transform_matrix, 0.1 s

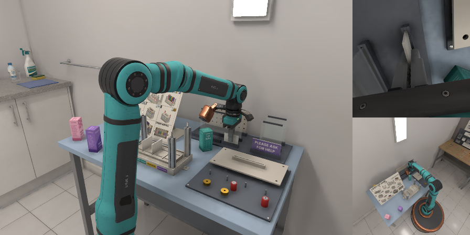R 623 -257 865, 0 0 -100, -98 19 0, 2. Base. Camera -402 -427 1377, 85 37 -37, 40 -92 -1
matrix: -0.188 -0.982 -0.003 0.623 -0.982 0.188 0.004 -0.257 -0.004 0.003 -1.000 0.865; gripper: 0.002
base: 0.000 0.000 0.000

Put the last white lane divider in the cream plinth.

matrix: -0.187 -0.982 -0.001 0.623 -0.982 0.187 0.004 -0.256 -0.003 0.002 -1.000 0.888; gripper: 0.000
